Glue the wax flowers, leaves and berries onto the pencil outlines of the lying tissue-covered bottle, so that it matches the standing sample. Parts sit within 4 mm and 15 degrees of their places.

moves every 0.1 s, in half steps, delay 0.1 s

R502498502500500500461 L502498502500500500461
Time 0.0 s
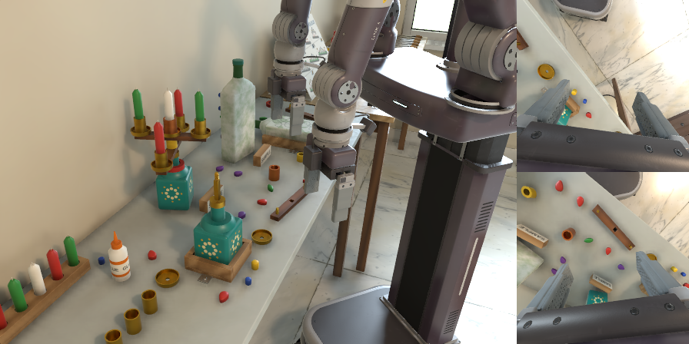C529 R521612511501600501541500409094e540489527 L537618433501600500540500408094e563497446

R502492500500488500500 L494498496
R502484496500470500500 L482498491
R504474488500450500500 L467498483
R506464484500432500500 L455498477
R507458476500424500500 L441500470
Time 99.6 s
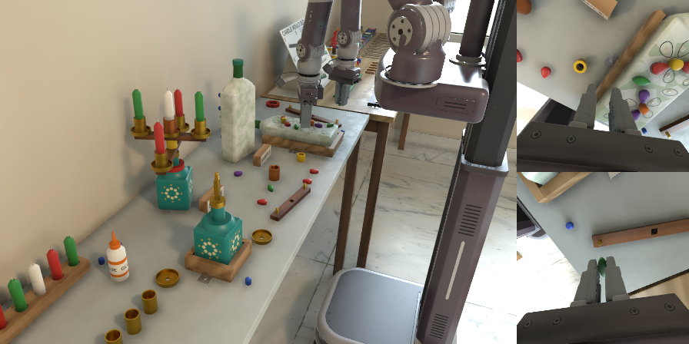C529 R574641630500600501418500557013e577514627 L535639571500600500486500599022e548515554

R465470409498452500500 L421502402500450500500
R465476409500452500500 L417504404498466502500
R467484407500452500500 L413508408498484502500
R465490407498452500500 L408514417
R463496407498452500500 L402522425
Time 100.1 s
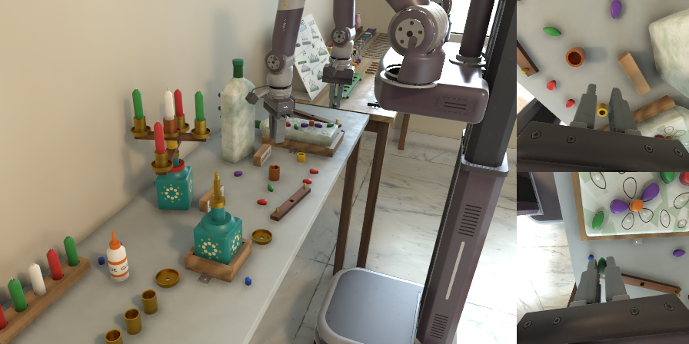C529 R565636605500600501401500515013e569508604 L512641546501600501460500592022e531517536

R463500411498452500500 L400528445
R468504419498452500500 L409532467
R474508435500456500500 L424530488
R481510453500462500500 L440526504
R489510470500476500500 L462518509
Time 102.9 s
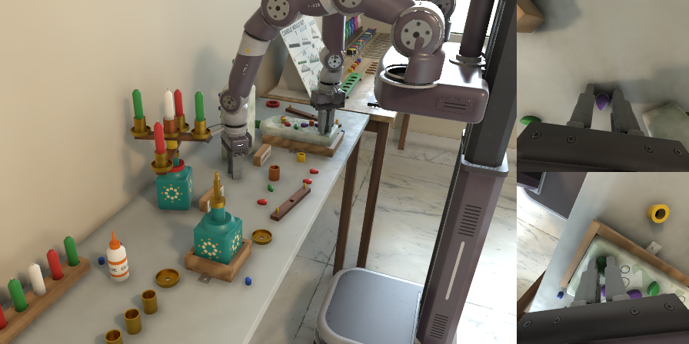C529 R556648585500600500406500466013e561520585 L487663538500600500463500593027e517543528

R502502500500500500500 L502498500
hold
R502486500 L502488500
R502468500 L502468500500500500494
R498458506500496500500 L516452498500496500500
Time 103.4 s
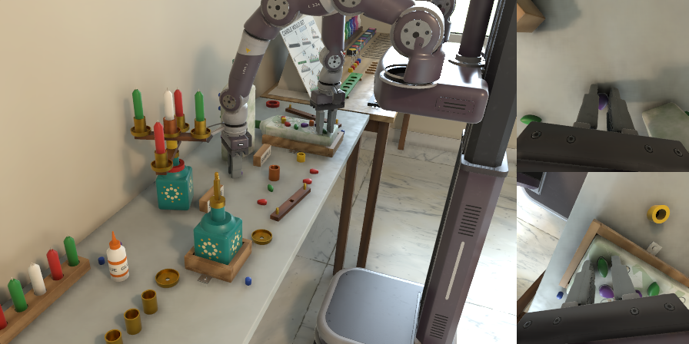C529 R556646585500600500406500466027e562518585 L487661538500600500463500593017e517540528

R496460516500490500500 L542446493500486500500
R487466530500484500500 L564444502500476500500
R477474547500478500500 L581440520500466498500
R470480563500470500500 L583444542500460498500
R464486575500464500500 L582456564500458498500
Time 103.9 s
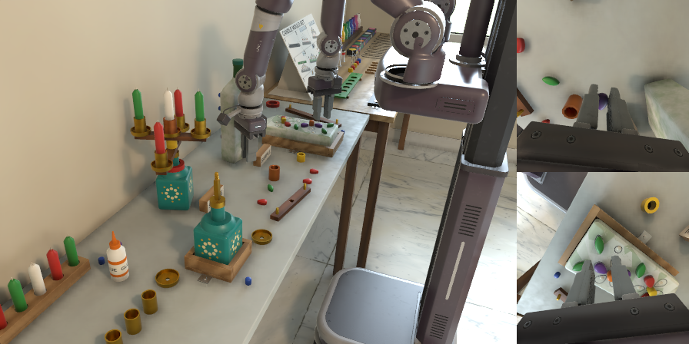C529 R552637593500600500412500452027e563510594 L502646540499600500444499583017e526522532

R458492583500460500500 L578468578500458498500
R457496589502456500500 L574476586500458498500
R455502589502456500500e484514560 L573482590502458498500e531492535
R454508587502456500500 L571488590502460498500
R456516585502454502500 L573492590500460498500
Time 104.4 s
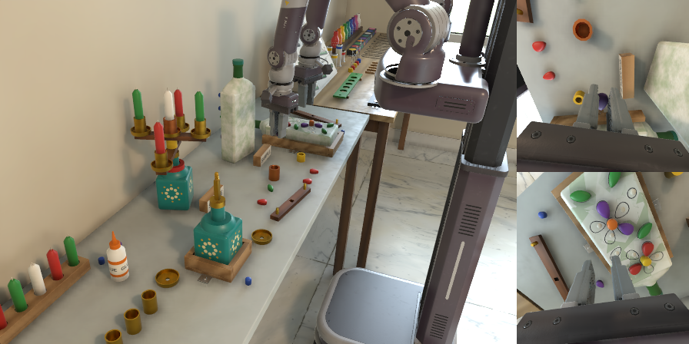C529 R540636615501600499437500422027e560513611 L521639562500600500416500555017e541516548

R460522581502454502500 L577496588502458498500
R466530569502456500500 L576496582502458500500
R472540553502458500500 L572498570502458500500
R479544537502462502500 L562498556502462498500
R489542518502468502500 L547498541502470498500
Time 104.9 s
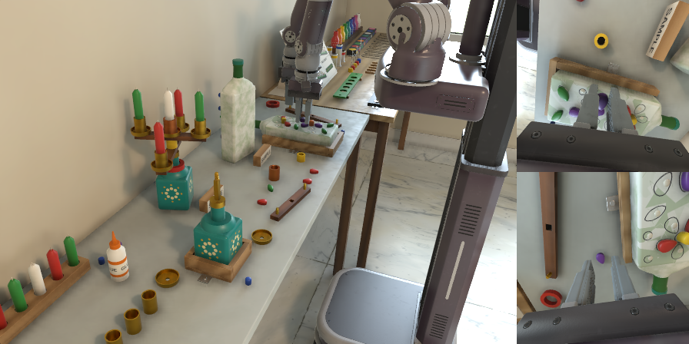C529 R530645634501600499474499403027e557526622 L540638584499600499402499519017e556517561

R496530506502478502500 L531500525502480498500
R500514500 L514500512
L504498502500498500500
L502498498
hold
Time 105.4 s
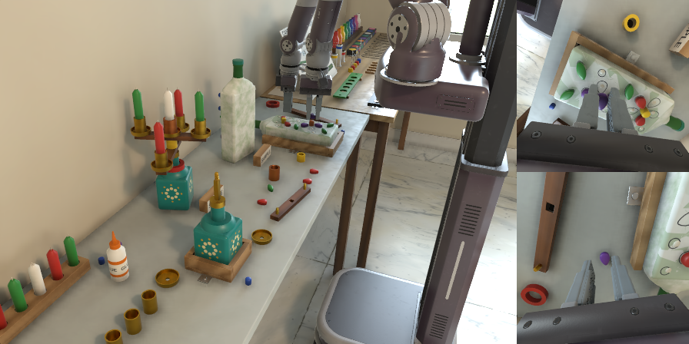C529 R529650636500600500487500401027e556530623 L546638589500600500400500507017e559517563

hold
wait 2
R500496496 L500498494
R500496494
hold
hold
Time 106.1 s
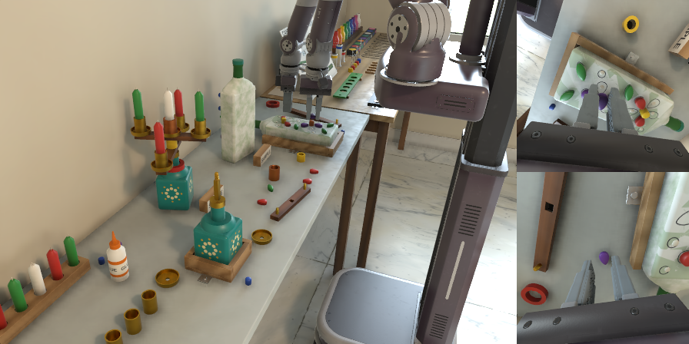C529 R529650636500600500487500401027e556530622 L545638588500600500400500507017e559517563

hold
R502524498 L500518498500504500500
R502548498 L500538500500508500500
R502552498502498500500 L500540500502506500500
R502540498 L502530498
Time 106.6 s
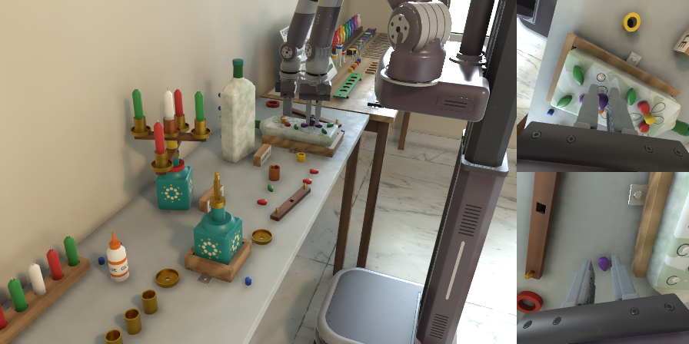C529 R529659636500600500487500401027e555537623 L545645589500600500401500511017e558523565

R502526498500500500500 L502520496500502500500
R502514498 L502512498
hold
R502500498
hold
